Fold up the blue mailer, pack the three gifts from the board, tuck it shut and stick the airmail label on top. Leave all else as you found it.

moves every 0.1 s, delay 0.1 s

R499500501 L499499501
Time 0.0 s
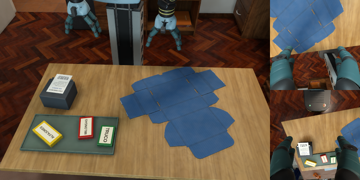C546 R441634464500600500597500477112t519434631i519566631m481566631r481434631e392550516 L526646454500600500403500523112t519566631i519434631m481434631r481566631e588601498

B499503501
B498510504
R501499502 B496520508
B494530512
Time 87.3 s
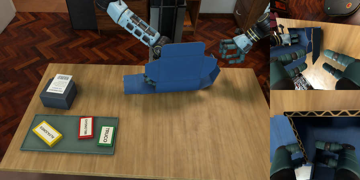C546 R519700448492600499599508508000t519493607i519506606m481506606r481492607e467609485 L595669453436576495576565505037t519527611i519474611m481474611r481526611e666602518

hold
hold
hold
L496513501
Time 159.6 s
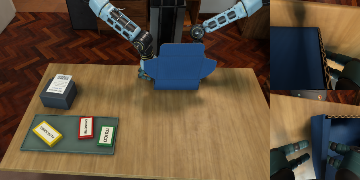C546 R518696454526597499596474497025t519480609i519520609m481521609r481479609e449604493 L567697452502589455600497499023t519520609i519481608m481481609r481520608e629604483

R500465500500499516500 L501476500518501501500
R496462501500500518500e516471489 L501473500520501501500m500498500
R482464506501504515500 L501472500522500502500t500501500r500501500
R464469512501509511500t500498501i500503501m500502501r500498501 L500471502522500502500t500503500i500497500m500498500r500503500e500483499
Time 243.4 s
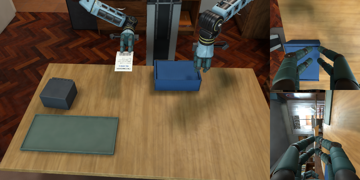C546 R488664466493504400501600504000t518494631i519506631m481505631r481493630e427622528 L565667438500600500494500400011t518514631i519486631m481486631r481514631e619595491

R570503502502499500500
R570504500502499500500
R570504498503499500500
R569504497503499500500
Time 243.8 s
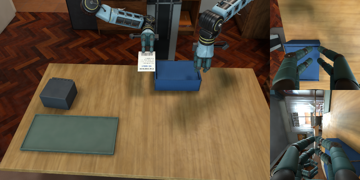C546 R513665466494506400500600506000t518494631i519506631m481505631r481493630e445633517 L565667438500600500494500400011t518514631i519486631m481486631r481514631e619595491

R567504497503499500500e560517488
R560504497e555512492
R549503498502499500500e545508495
R530501499
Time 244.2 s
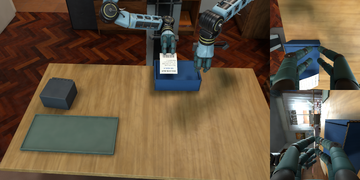C546 R536667464494509401500600509000t518494631i519506631m481505631r481493630e467641512 L565667439500600500494500400011t518514631i519486631m481486631r481514631e619595491

R513500500
R503500501501499499500
hold
hold
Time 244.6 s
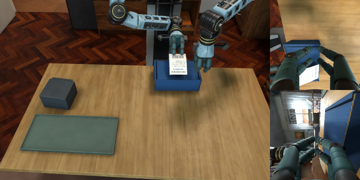C546 R544668463494510401500599510000t518494631i519506631m481505631r481493630e474642512 L565667439500600500494500400011t518514631i519486631m481486631r481514631e619595491

hold
hold
R499499500
R498500500
hold
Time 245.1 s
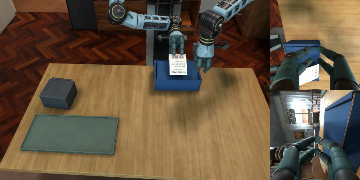C546 R544668463495511401501599511000t518494631i519506631m481505631r481493630e474642512 L565667439500600500494500400011t518514631i519486631m481486631r481514631e619595491

hold
hold
R500504502507500500500 L487501503
R500510502514500500500 L475502505500499500500
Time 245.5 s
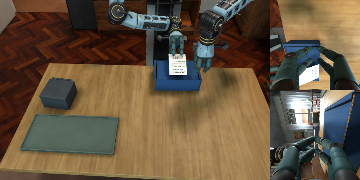C546 R544668463495511401501599511000t518494631i519506631m481505631r481493630e473642512 L565667439500600500494500400011t518514631i519486631m481486631r481514631e619595491

R499513501519500499500 L463504507
R498513501520500499500 L459506507
R499510501520500499500 L463513507e471508495
R500507501519500499500 L471519507e475508497
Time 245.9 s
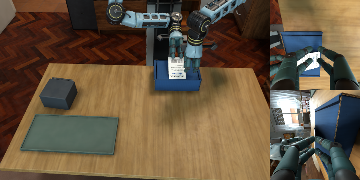C546 R544673463495533406502595533000t518494631i519506631m481505631r481493630e472642512 L553669441500600500495500400011t518514631i519486631m481486631r481514631e611596489

R500504501518500499500 L481520506
R500503501518500500500 L490518504
R500503501518500500500 L496516503
R500502501517500500500t500508496i500488494m500489495r500510496 L499513501
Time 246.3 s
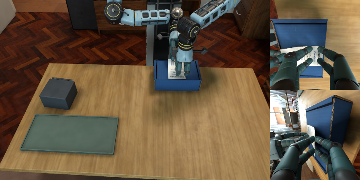C546 R544675464495553416503585553000t518494631i519506631m481505631r481493630e470641512 L546676442500600500495500400011t518514631i519486631m481486631r481514631e604599488

R500500500512500499500t500503499i500496498m500496498r500503499 L500509501
R500498500t500499500i500501500m500501500r500499500
R500497498t500497500i500503500m500503500r500497500 Lr500502501
R500497498502500500500t500495500i500505500m500505500r500495500
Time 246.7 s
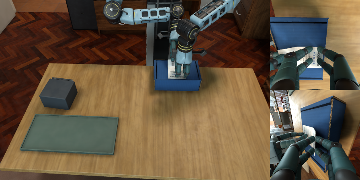C546 R544676464496564423504577564000t518493631i519507631m481506631r481492631e470641512 L546678442500600499495499400011t518513631i519486631m481486631r481513630e603601488

R500498498508500500500t500491500i500509500m500509500r500491500
R500498500515500500500t500493500i500509500r500494500 Lt500502501m500500501
R499499501520500500500t500496500i500508500m500505500r500497500 Lr500503502
R499499503522500499500i500506499
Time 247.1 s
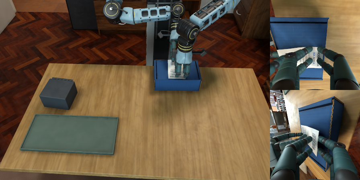C546 R544675463496573431504569572013t518485631i519514631m481514631r481485631e470640511 L546678442500600499495499400010t518513631i519486631m481486631r481513630e603601488

R500500505521500499500i500505500
R500499508520500499500 Lr500504502
R500499510518500499500 Lr500505502
R500498513516500499500i500501500 Lt501504502
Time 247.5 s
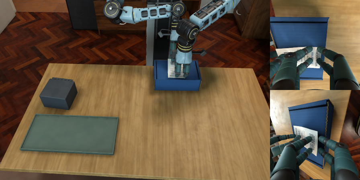C546 R544676465498588452505548588017t518485631i519518631m481515631r481485631e472639510 L546678442500600499495499400010t518513630i519486631m481486631r481512631e603601488

R497495520510502499500i500498500 Lr500506502
R493492526505504499500t500497500i500499500m500503500r500497500 L500504501
R487488524502508497500 L497497504t501505502m500499500
R481487518501512496500t500495500i500503500m500505500r500495500 L494491509t500505502r500507502
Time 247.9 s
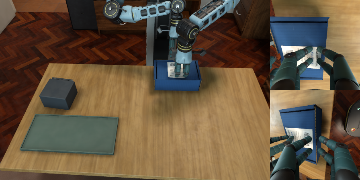C546 R543674473498593462508538592017t518484631i519517631m481516631r481484631e472640510 L546678442500600499495499400010t519513631i519486631m481486631r481513631e603601488

R477486512501514495500 L493490518
R475486511501515495500t500495500i500505500m500505500r500495500 L494493527t499499500r500499500
R475486511501515495500 L496499530t500497499r500497499
R475486510501516495500t500495500i500505500m500505500r500495500e481501505 L498504526r500496499
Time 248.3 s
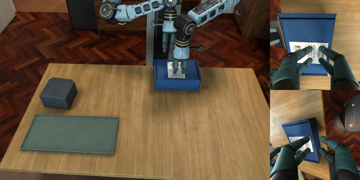C546 R535669477498593464526535590026t518479631i519521631m481521631r481479631e466641513 L544676449500600500494500400014t519517632i519486631m481486631r481518632e605599488

R476486509501515495500m500504500e479495502 L499510517t500498499e503501500
R476487509501515495500t500495500i500505500m500506500r500495500e477491500 L500512509
R475487509501515495500i500504500e475488500 L500509504
R476488509501514495500m500503500e476488501 L500504503
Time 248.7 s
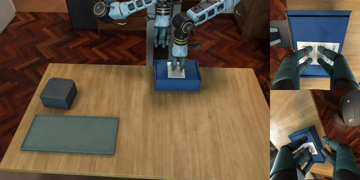C546 R526664481498594465544532584036t518473631i519526631m481526631r481474631e459640515 L544678454500600499495499400011t519514631i519486631m481486631r481514631e608599489

R484491506500510497500e483491500 L502497506
R492495503r500499500 L504491510r500499500
L503492514
L500498518
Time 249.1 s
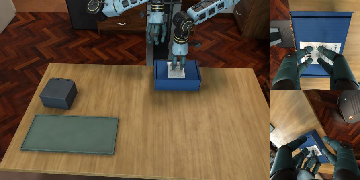C546 R521662483498594465554530578040t518472631i519528631m481528631r481472631e452637515 L544677456500600500495500400011t519514631i519486631m481486631r481514631e609598489

L498507515
L498512509
L499510504
hold
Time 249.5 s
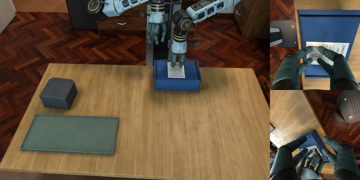C546 R521661483498594465554530578040t518472631i519528631m481528631r481472631e452637515 L544678460500600500495500400011t519513631i519486631m481486631r481513631e610598489

hold
Lr500501500
hold
Rt500498500i500503500m500503500r500497500 L501503502t500504501i500497500m500498500r500504501
L501495502m500497500
Rt500495500i500505500m500505500r500495500 L501486501t500507501i500495500m500495500r500507501
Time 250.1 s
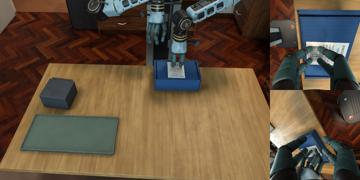C546 R521662483498594465554530578040t518472631i519528631m481528631r481472631e452637515 L544679460500600499495499400012t519514631i519486631m481486631r481514631e610598489

L503477501500498501500t500506500
Rt500495500i500505500m500505500r500495500 L507473503499497501500t500505500i500495500m500495500r500505500
L515473505498493501500e519482505
Rt500495500i500505500m500505500r500495500 L524476507497489501500t500503500i500495500m500495500r500504500
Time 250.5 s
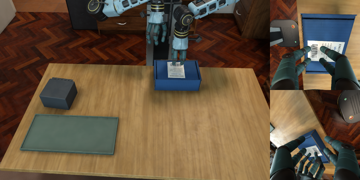C546 R521662483498594465554530579050t518467631i519533631m481533631r481467631e452637515 L545672461499600499496499400023t519521631i519481631m481481631r481520632e613596489

Ri500504500 L532478508496486501500
Rt500495500i500506500m500506500r500494500 L537479509495484501500t500504500i500495500m500495500r500505500
Rm500504500 L540480510495483501500
Rt500495500i500506500m500506500r500494500 L540481510495483501500t500505500i500495500m500495500r500505500
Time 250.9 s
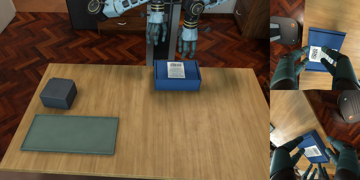C546 R521662483498594465554530579059t518462631i519537631m481537631r481463631e452638515 L555664463498600494512494401031t519524632i519476631m481476631r481524632e624590493

R500500501i500504500m500504500 L540481510495482501500i500496500
L540481510495482501500t500504500i500495500m500495500r500504500
L538481509495483501500e534492527
L533483509496485501500e528493525
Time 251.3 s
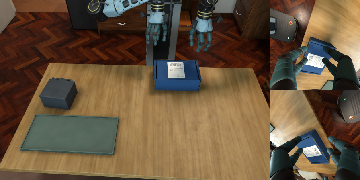C546 R521662483498594465554530579069t518457631i519542631m481542631r481457631e452638515 L569657465498599487533488406041t519529632i519472631m481471631r481529632e639587502

L522489506497490501500
hold
hold
hold
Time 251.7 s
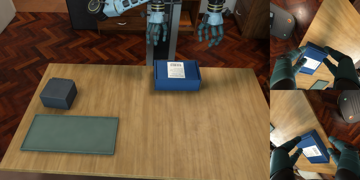C546 R521662483498594465554530578069t518457631i519543631m481543631r481457631e452637515 L578653467498598482546485412045t519530632i519469631m481469631r481530631e647585509

hold
hold
L500499502
hold
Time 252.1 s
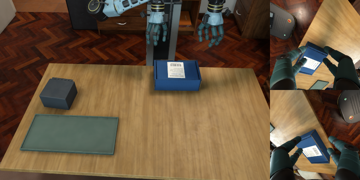C546 R521662483498594465554530578069t518457631i519543631m481543631r481457631e452637515 L578653467499598482546485412045t519530632i519469631m481469631r481530631e647585508

hold
hold
hold
hold
